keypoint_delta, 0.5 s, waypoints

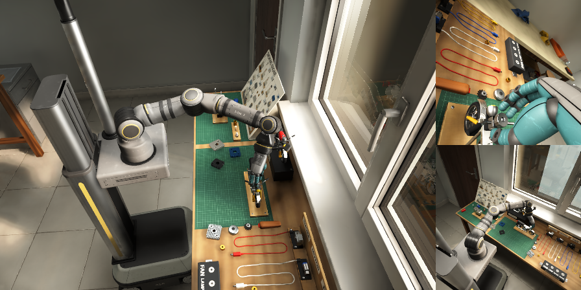R 104 860 719, 0 100 0, -54 0 -84, 24, tips 12 21 104, 20 58 105, 6 58 105. Base. Camera 998, -3 68 73, 100 5 0

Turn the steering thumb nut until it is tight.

R500496499450500505547501496t500500500i500500500m500500500 B500500500
